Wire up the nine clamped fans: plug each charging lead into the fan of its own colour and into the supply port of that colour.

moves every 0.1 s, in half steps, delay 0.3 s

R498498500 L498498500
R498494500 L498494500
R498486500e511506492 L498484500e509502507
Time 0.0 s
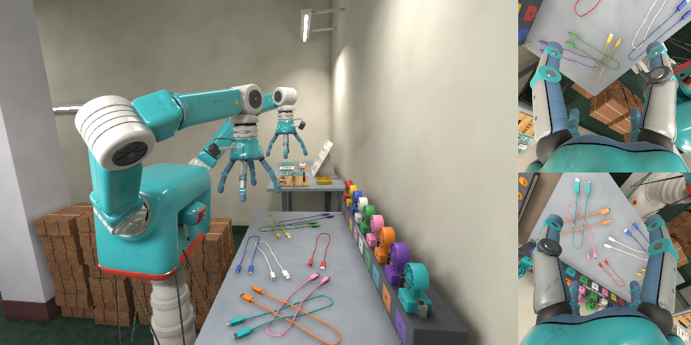C511 R489540406501600500515500599126t500427623i572500623m500572623r428500623e439501357 L522532503500600500485500401126t500573623i573500623m500427623r427500623e477493558

R496474501e519504489 L496474501e516496510
R498466500e517494489 L496466501e516486510
R498456500e515484494 L496456501e513478506
R496448501e514478496 L498448500e511474502
R498444500e514476498 L498444500e510472498
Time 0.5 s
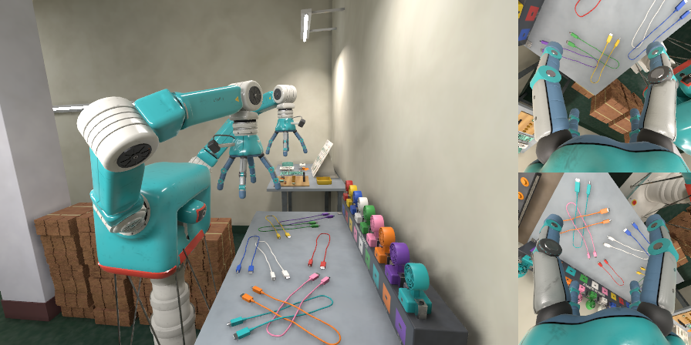C511 R489537406501600500515500599126t500427623i572500623m500572623r428500623e441501355 L522528503500600500485500401126t500573623i573500623m500427623r427500623e479492559

R498448500e510474500 L498448500e508470499
R498454500e508472499 L498454500e506470499
R498456500e506472499 L498456500e504468499
R498460500e506472499 L498460500e504468501
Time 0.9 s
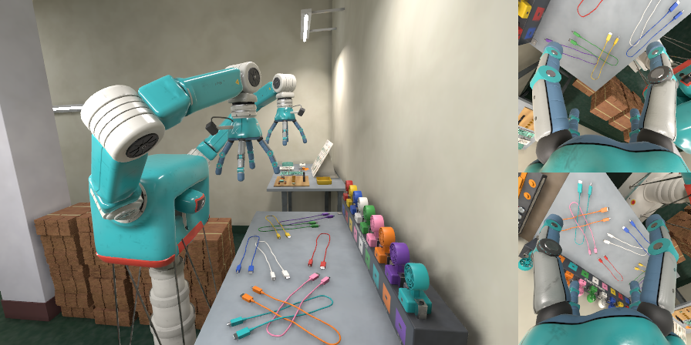C511 R489527406501600500515500599126t500427623i572500623m500572623r428500623e444497355 L522519503500600500485500401126t500573623i573500623m500427623r427500623e481487559

R498458500e506470499 L498458500e504468501
R498456500e506470499 L500456500e504468499
R498458500e506470499 L500458500e504468499
R498458502e506470499 L498458500e504468501
